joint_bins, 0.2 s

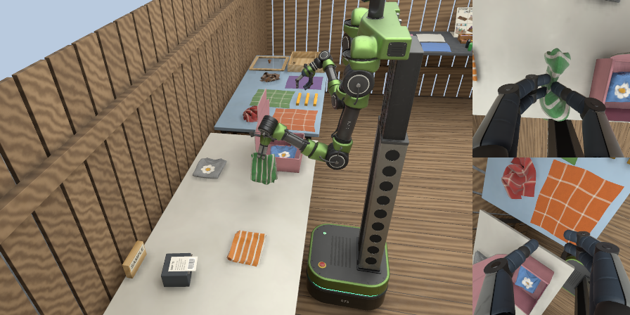R joints 68 12 108 60 -103 100, 380 -603 292, 37 -8 -92, -81 -51 -28, 40, tips 0 -29 146, 12 28 146, -12 28 147. L joints 0 2 117 41 -103 100, 498 149 242, 22 0 -97, -1 -100 0, 0, tips 0 7 141, 12 -9 145, -12 -11 145. Torso joints 757. Base. Camera 167 1668 1299, 24 -79 -56, -97 -25 -7

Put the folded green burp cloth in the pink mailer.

128 128 128 128 128 128 80 128 128 128 128 128 128 128 128 128 117 121 136 124 135 137 0 128 128 128 128 128 128 128 128 128 128 128 128 128
